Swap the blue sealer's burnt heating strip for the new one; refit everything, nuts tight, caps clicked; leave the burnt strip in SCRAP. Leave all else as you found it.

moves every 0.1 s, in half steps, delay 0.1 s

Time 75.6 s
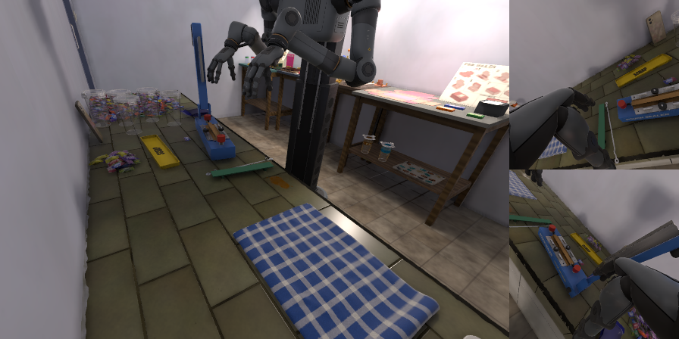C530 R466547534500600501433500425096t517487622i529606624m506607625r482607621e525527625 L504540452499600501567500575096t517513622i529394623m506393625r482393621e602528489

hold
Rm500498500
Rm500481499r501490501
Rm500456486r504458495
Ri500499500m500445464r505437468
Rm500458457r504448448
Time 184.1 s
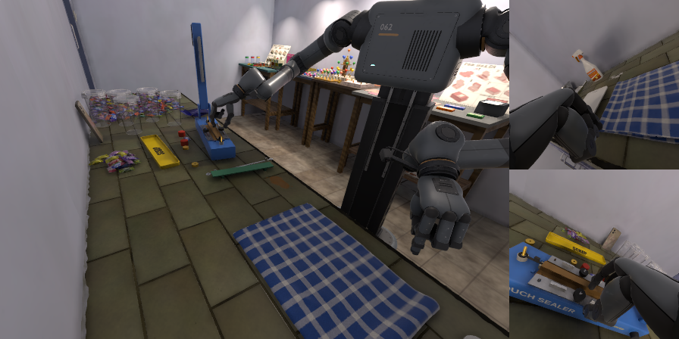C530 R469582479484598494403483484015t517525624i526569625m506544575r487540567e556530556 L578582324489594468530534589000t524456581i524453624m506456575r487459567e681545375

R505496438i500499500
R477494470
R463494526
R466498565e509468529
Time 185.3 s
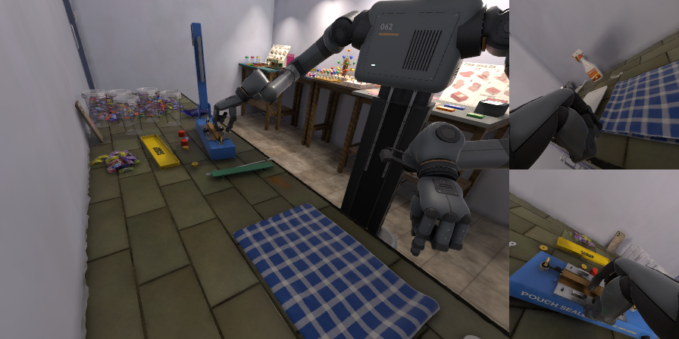C530 R469581470484598494403483484012t517525624i525564624m506544575r487540567e552532552 L579583324489594468530534589000t524456581i524453624m506456575r487459567e682545375

R493504563
R520508533t498506499 L496498501
R538508476t500502499
R535506437
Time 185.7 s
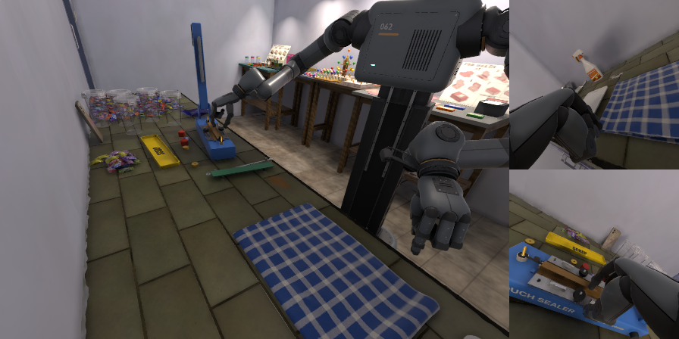C530 R469582479484598494403483484015t517525624i526569625m506544575r487540567e557530556 L578582324489594468530534589000t524456581i524453624m506456575r487459567e681545375

R505496438 L501502497
R477492470
R463494526e486480508
R466498565
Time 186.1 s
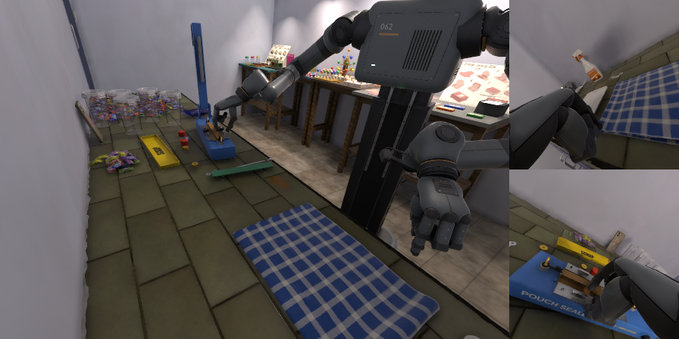C530 R469581470484598494403483484013t517526623i525565624m506544575r487540567e552532552 L578582323489594468530534589000t524456581i524453624m506456575r487459567e681545375

R495504562
R520508533
R536506477t499502500 L498500501
R535506437
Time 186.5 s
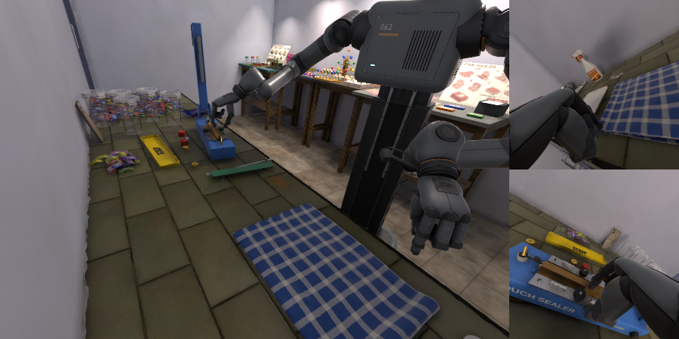C530 R469582479484598494403483484015t517525623i526569625m506544575r487540567e557531556 L578582324489594468530534589000t524456581i524453624m506456575r487459567e681545375

R505496436 L501502497
R477494470
R463494526
R466498565e507466529
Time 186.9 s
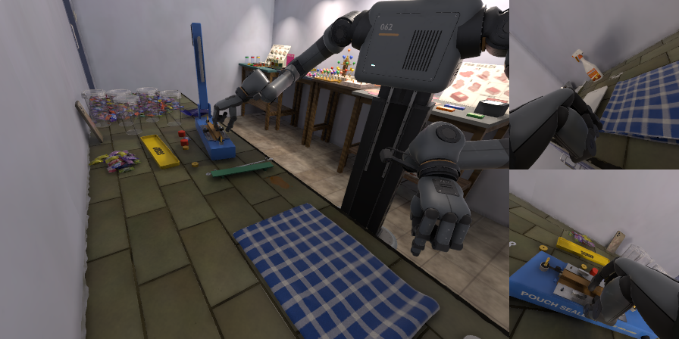C530 R470582469484599494403483484012t516525623i525563624m506544575r487540567e553534551 L578583323489594468530534589000t524456581i524453624m506456575r487459567e681545375

R495504562t499501500e522470534
R518508540e530488527 L497500503
R521506515e523500515
hold
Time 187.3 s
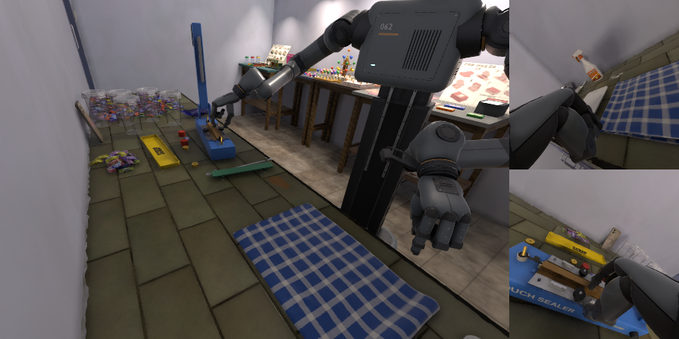C530 R468582480484598493403483484015t517525624i525568625m506544575r487540567e556529557 L578582324489594468530534589000t524456581i524453624m506456575r487459567e681545375

hold
R501500497 L502500499
R503500492
R517500461
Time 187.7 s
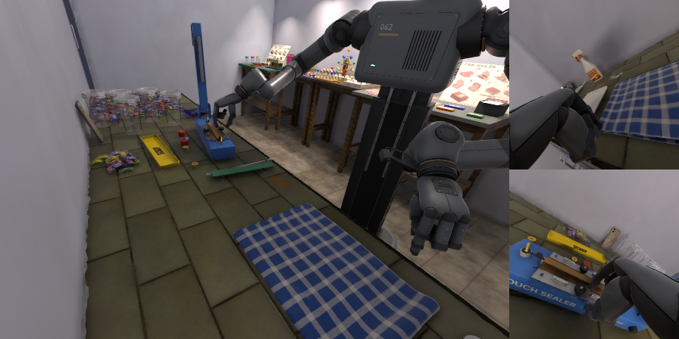C530 R469582480484599494403483484015t517525624i525568625m506544575r487540567e557529558 L578582324489594468531534589000t524456581i524453624m506456575r487459567e681546375

R525500432
R503496438
R476494473
R461494526
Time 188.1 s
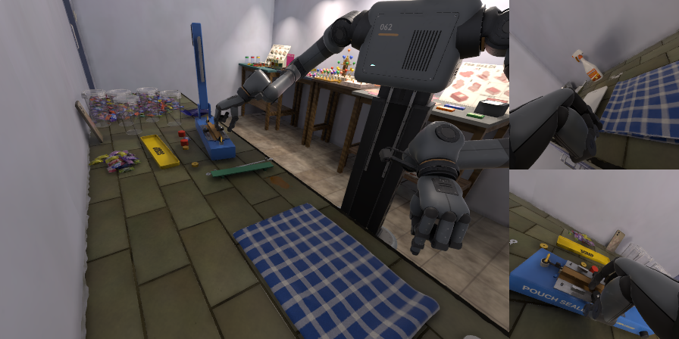C530 R471582469484598494403483485013t517525624i525566624m506544575r487540567e553534551 L578583324489594468530534589000t524456581i524453624m506456575r487459567e681546375

R466498565e507466529
R495504562e525472535
R520508535t497506499 L497498503
R537508479
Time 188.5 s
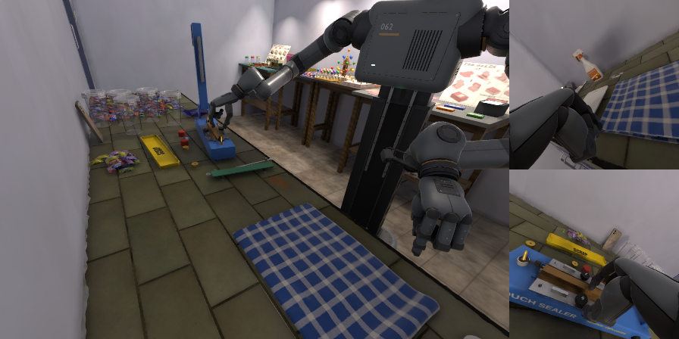C530 R466581478484599494403483484016t517523624i525567625m506544575r487540567e554529556 L579582324489594468530534589000t524456581i524453624m506456575r487459567e682545375

R535504437t500501500
R505494436 L503502497
R477494468
R463494526e485480506
